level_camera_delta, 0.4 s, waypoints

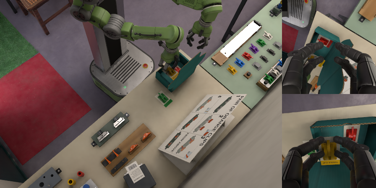R 158 1249 667, 0 99 -15, 77 10 63, 18, tips 18 -17 147, 18 17 146, -18 18 147, -18 -17 146. L 293 1145 754, -9 99 -9, 94 5 -34, 23, tips 19 20 146, 18 -19 147, -18 -20 147, -18 20 146. Base. Camera 1364, 1 93 38, 100 -1 0

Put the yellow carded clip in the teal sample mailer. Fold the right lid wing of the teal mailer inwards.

R514504506501499499501t500500500i500500500m500484495r500513495 L546504466488549501501t500500500i500500500m500500500r500500500 B500500500
